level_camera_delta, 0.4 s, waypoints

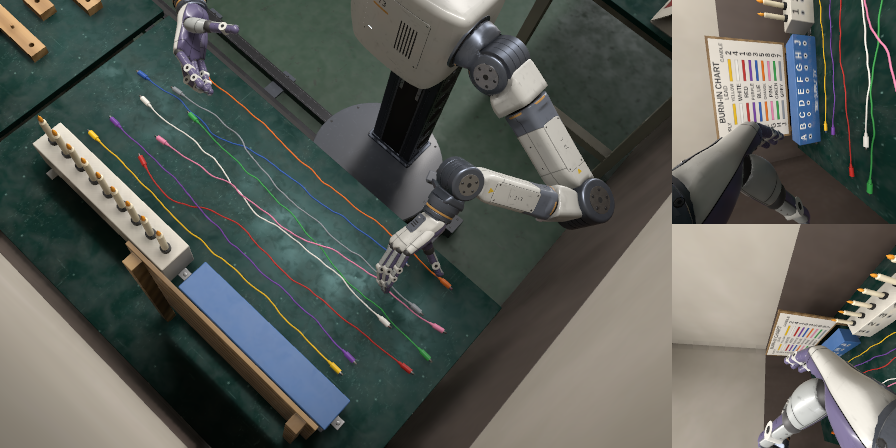R -127 1033 705, 71 -32 -63, -49 42 -77, 96, tips 15 -12 123, 21 106 124, 4 106 125, -13 107 122, -28 104 102. L 261 1255 364, 16 67 -72, 97 0 22, 96, tips 15 12 123, 21 -106 124, 4 -106 125, -13 -107 122, -28 -104 102. Base. Camera 1490, 8 93 35, 100 -9 0

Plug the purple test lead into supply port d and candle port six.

R411452526476509382500t500500500 L500500500 B500500500
